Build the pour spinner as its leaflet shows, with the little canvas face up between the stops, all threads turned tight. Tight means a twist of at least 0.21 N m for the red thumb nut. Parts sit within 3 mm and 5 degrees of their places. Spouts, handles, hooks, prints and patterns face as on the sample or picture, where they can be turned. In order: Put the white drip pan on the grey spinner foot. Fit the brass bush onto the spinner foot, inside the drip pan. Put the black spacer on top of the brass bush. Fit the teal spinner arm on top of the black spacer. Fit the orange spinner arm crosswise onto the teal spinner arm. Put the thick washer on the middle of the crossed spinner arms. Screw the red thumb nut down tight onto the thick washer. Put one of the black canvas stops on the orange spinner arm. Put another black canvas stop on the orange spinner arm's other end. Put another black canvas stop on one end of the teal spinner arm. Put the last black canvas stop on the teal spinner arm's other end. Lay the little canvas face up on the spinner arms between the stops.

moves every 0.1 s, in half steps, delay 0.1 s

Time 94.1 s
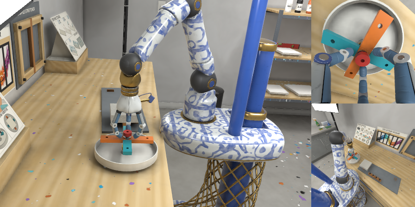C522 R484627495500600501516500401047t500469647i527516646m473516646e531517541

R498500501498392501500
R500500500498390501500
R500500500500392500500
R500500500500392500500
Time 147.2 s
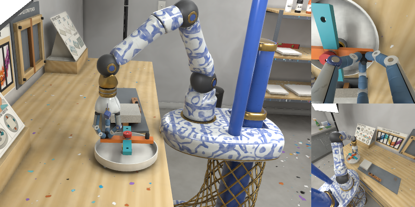C522 R466628493500600500407500538012t500488645i512507646m486507646e527524526

Rt500498500i501501500m499501500
Rt500493500i504503500m496503500
R500500500t500491500i506504500m494504500
Rt500493501m496504501
Ri503501501m499502501
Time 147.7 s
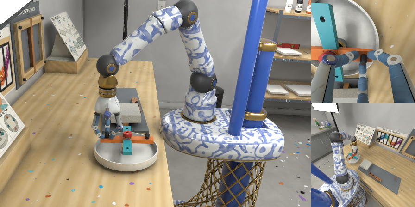C522 R465629493500600500407500538024t500480646i517510646m481510646e527524526

R500496500
R500478500
R500460503t500499500i501500500m499500500
R504456520
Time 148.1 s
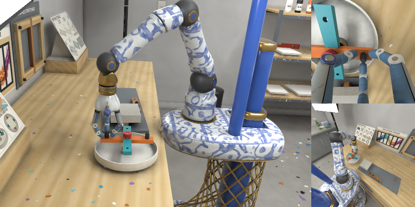C522 R465625493500600500407500538028t500478646i519511647m481511647e528523527

R508460542i501501500
R514472568
R518484589
R518492599
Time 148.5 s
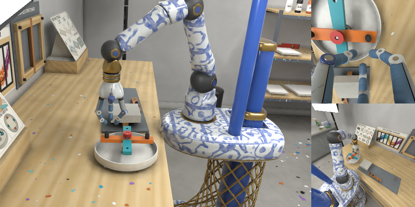C522 R468618505500600500407500538030t500477646i520511647m480511647e532518534

R519498600
R521502599
R519504600
R518506599
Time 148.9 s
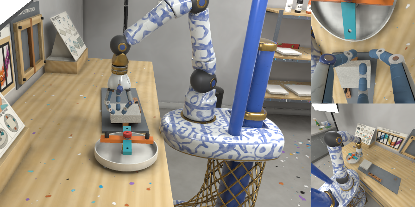C522 R472618527500600499407500538030t500477646i520512647m480511647e538513546

R521506599
R521508599
R518510599
R518512599
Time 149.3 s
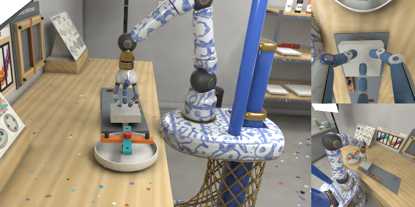C522 R477620549500600499407500538030t500477646i520512647m480511647e543511555

R518514599
R518514596
R518516599
R518520599
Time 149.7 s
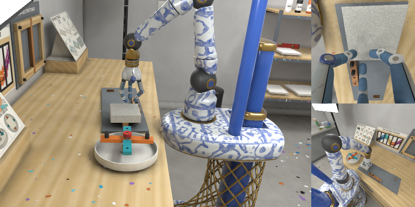C522 R482623571500600499407500538030t500477646i520512647m480511647e545510560

R518522596
R517526594
R515530588e455512498
R512530565e455512498
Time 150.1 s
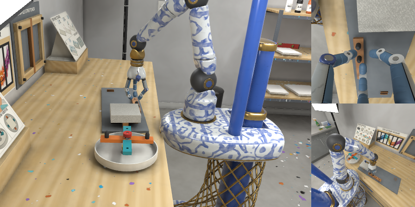C522 R486628592500600499407501538030t500477646i520512647m480511647e540511562

R508528542e462510500
R505518522
hold
hold
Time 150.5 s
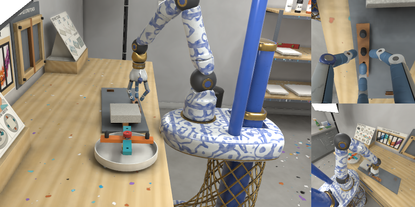C522 R488633600500600500407500538030t500477646i520512647m480511647e532513562

hold
hold
hold
R499504498
R497506500
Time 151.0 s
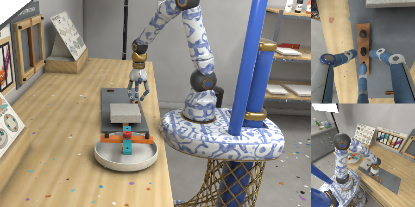C522 R488633600500600500407500538030t500477646i520512647m480511647e532513562

R497508500498500501500
R499508498
R500512500
R500516500
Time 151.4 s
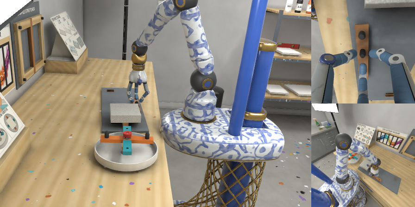C522 R487635600500600500407500538030t500477646i520512647m480511647e530514562

R500522500
R500524500
R501516502
hold
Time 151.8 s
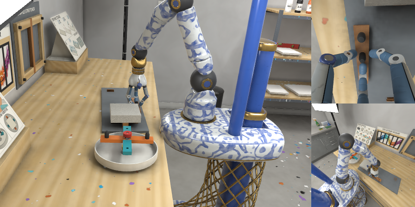C522 R487640600500600500407500538030t500477646i520512647m480511647e526516562

hold
Rt500502500i498498500m503499500
Rt500505500i496497500m504498500
Rm504498500
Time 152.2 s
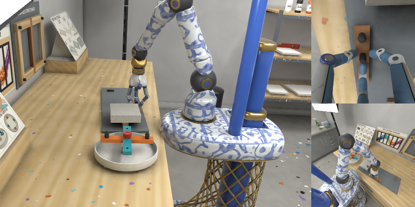C522 R487640600500600500407500538028t500478646i519511647m481511647e526516562

Rt500505500i495498500m504498500
Rt500505500i495498500m504498500
Ri495498500m504498500
Rt500505500i495497500m504497500
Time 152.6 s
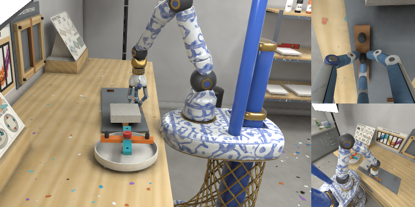C522 R487640600500600500407500538016t500484646i514508647m485508647e526516562

Rt500505500i495497500m505497500
Rt500505498i493495496m507496496
Rt500515491i480488486m520489486
Rt500524483i469482473m531483474
